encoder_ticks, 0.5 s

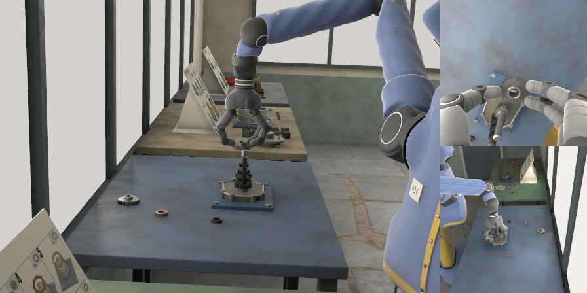R joints 23 131 -28 122 -69 31 -76, 390 -695 130, 0 -1 -100, -100 -9 0, 41, tips 0 -32 159, 15 31 160, -15 31 160. Torso joints 495. Base. Camera 869 1188 567, -21 -95 -22, -98 21 3
2305,3542,1728,3439,1266,2397,1188,41,0,-32,159,15,31,160,-15,31,160,495,0,0,2048

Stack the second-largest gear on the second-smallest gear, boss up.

2276,3554,1874,3512,1251,2453,1353,26,0,-21,155,15,22,157,-15,23,157,495,0,0,2048
